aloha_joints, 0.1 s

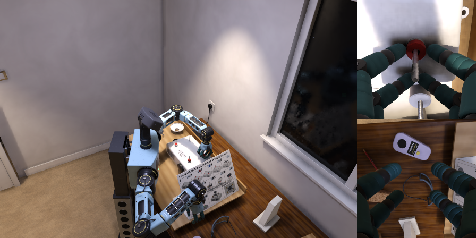R joints 95 91 -67 125 107 -113 -80, 329 -364 341, 0 -1 -100, -46 89 -1, 32, tips 19 -24 131, 19 24 131, -19 24 131, -19 -24 131. L joints 84 60 -86 113 -93 90 75, 441 237 189, 0 0 -100, 92 38 0, 22, tips 19 19 130, 19 -19 131, -19 -8 127, -19 9 127. Torso joints 697. Base. Camera 213 -1211 1607, 2 80 -60, 100 0 3
[1.463, 1.051, -1.494, 1.966, -1.632, 1.576, 1.306, 0.20, 0.019, 0.019, 0.130, 0.019, -0.019, 0.131, -0.019, -0.008, 0.127, -0.019, 0.009, 0.127, 1.656, 1.591, -1.167, 2.190, 1.860, -1.965, -1.393, 0.29, 0.019, -0.024, 0.131, 0.019, 0.024, 0.131, -0.019, 0.024, 0.131, -0.019, -0.024, 0.131, 0.697, 0.000, 0.000, 0.000]

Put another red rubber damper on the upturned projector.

[1.507, 1.018, -1.458, 1.949, -1.584, 1.630, 1.343, 0.38, 0.019, 0.028, 0.131, 0.019, -0.029, 0.131, -0.019, -0.025, 0.130, -0.019, 0.025, 0.130, 1.656, 1.593, -1.167, 2.190, 1.861, -1.965, -1.393, 0.29, 0.019, -0.024, 0.131, 0.019, 0.024, 0.132, -0.019, 0.023, 0.131, -0.019, -0.023, 0.131, 0.697, 0.000, 0.000, 0.000]
